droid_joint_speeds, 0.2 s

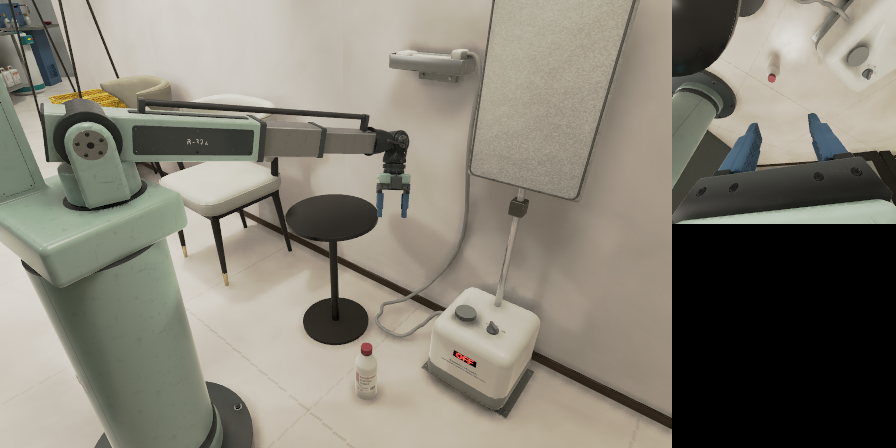R joints 21 77 152 155 -18 -93 119, 707 -325 626, -36 -19 -91, 65 -76 -9, 66. Camera -287 -874 1231, 69 53 -49, 60 -80 -3

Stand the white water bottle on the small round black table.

[0.02, -0.30, 0.013, 0.013, -0.05, 0.12, 0.34, 0.30]
